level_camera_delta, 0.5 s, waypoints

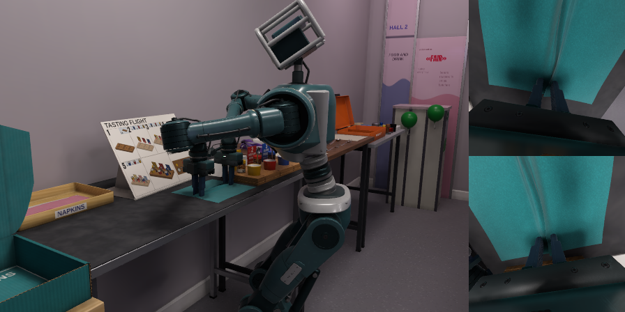R -22 410 1573, 0 100 0, -83 0 56, 16. L -127 410 1416, 0 100 0, 83 0 -56, 17. Base. Camera 1263, 0 19 98, 100 0 0

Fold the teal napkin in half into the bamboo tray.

R500503501500500500503 L499503501500500500502 B500500500
